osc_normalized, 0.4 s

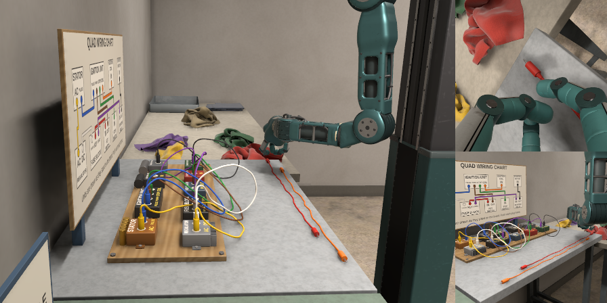R 246 -365 944, 2 -71 -71, -2 71 -71, 14, tips 0 15 131, 13 8 152, -14 8 152. Base. Camera 551 1150 1310, -10 -97 -24, -100 9 3

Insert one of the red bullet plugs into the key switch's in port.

[-0.001, -0.085, -0.044, 0.000, 0.003, -0.020, 0.81, 0.000, -0.006, 0.016, 0.000, 0.000, 0.000, 0.000, 0.000, 0.000, 0.000, 0.000, 0.000]
